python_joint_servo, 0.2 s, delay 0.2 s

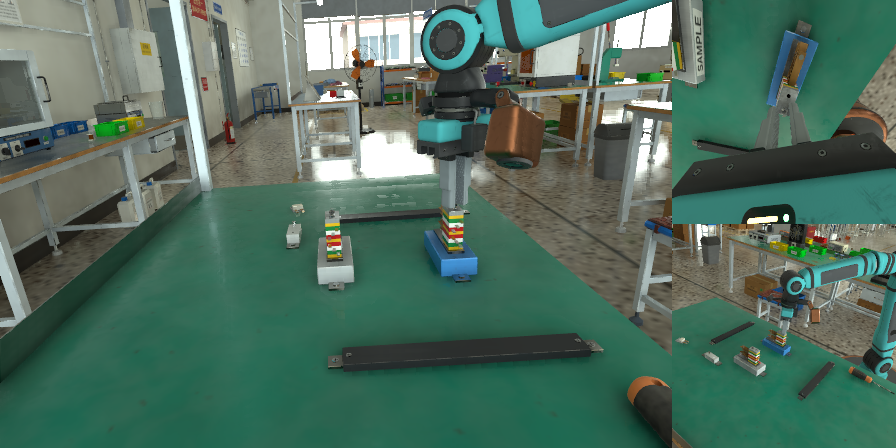R joints 25 7 98 0 75 -156, 660 -274 116, 0 0 -100, -75 -66 0, 16. Base. Camera 714 396 314, 18 -93 -33, -98 -17 -6
arm.servo_j([0.429, 0.115, 1.708, 0.001, 1.315, -2.721])
arm.gripper.move(0.016)
base.move(0.000, 0.000, 0.000)

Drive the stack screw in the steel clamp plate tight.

arm.servo_j([0.428, 0.113, 1.703, 0.001, 1.323, -2.720])
arm.gripper.move(0.015)
